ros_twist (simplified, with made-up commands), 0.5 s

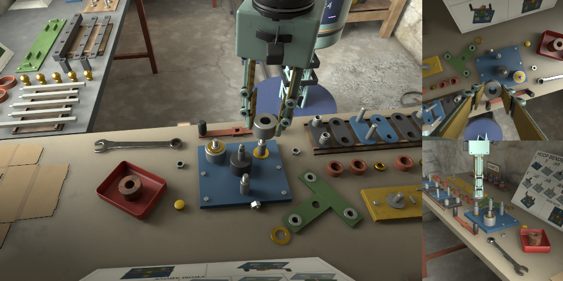R 766 -351 136, 1 -1 -100, -42 -91 0, 49. Camera 1179 -469 562, -65 0 -76, 6 100 -5

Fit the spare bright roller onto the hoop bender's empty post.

twist: {linear: {x: -0.012, y: 0.004, z: -0.067}, angular: {x: 0.00, y: 0.00, z: 0.00}}
gripper: {position: 0.039}
